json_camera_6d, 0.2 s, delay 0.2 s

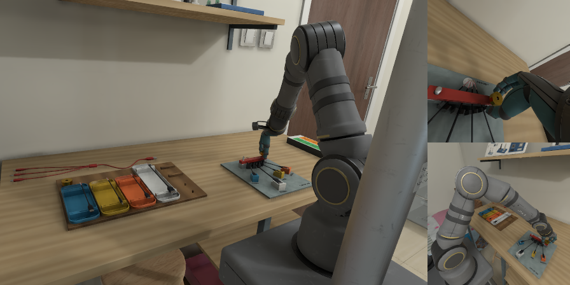R 180 39 1020, -9 94 32, -1 -33 95, 30, tips 13 18 104, 20 61 105, 5 61 106. Base. Camera 409, 9 -94 -33
{"arm": {"position": [0.180, 0.039, 1.020], "rotation": [-0.996, -0.078, -0.034, -0.007, -0.326, 0.945], "gripper": 0.030, "thumb": [0.013, 0.018, 0.104], "index": [0.020, 0.061, 0.105], "middle": [0.005, 0.061, 0.106]}, "base": [0.000, 0.000, 0.000]}

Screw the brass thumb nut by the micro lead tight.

{"arm": {"position": [0.180, 0.034, 1.021], "rotation": [-0.686, 0.189, -0.703, -0.723, -0.287, 0.628], "gripper": 0.030, "thumb": [0.013, 0.018, 0.104], "index": [0.020, 0.060, 0.105], "middle": [0.005, 0.060, 0.106]}, "base": [0.000, 0.000, 0.000]}
